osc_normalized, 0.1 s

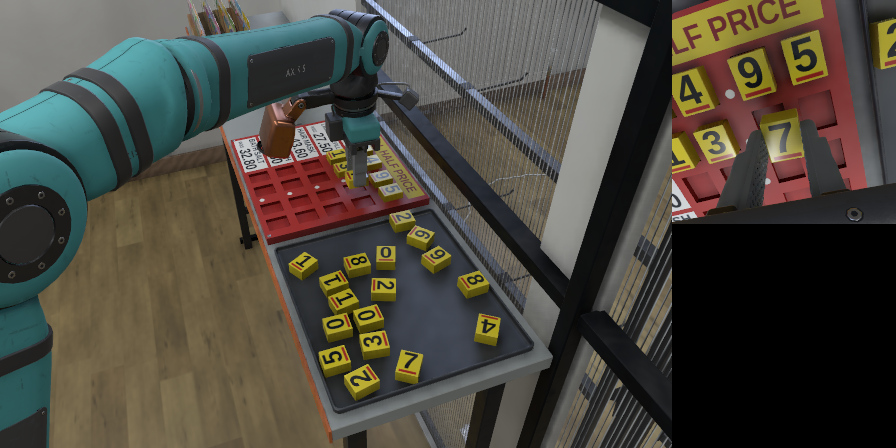R 454 671 53, 0 -1 -100, 27 -96 0, 27. Camera 449 -105 606, -3 76 -65, 100 1 -4

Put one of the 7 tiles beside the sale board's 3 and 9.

[-0.002, 0.003, -0.016, 0.003, -0.003, 0.006, 1.00]
